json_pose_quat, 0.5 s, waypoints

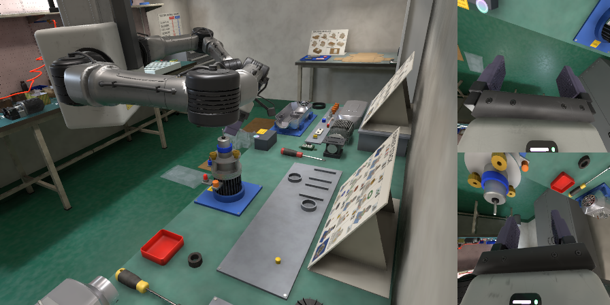R 388 -101 301, -48 -9 -87, 21 -98 -1, 58. L 401 250 232, 0 0 -100, -38 -92 0, 94. Base. Camera 430 -943 637, -5 89 -45, 100 2 -8
{"right": {"position": [0.388, -0.101, 0.301], "rotation": [0.022, 0.961, 0.103, -0.254], "gripper": 0.058}, "left": {"position": [0.401, 0.250, 0.232], "rotation": [0.000, -0.981, 0.196, 0.001], "gripper": 0.094}, "base": [0.000, 0.000, 0.000]}

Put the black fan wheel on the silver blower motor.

{"right": {"position": [0.438, -0.224, 0.231], "rotation": [0.016, 0.975, 0.129, -0.179], "gripper": 0.032}, "left": {"position": [0.400, 0.250, 0.232], "rotation": [0.001, -0.981, 0.196, 0.001]}}
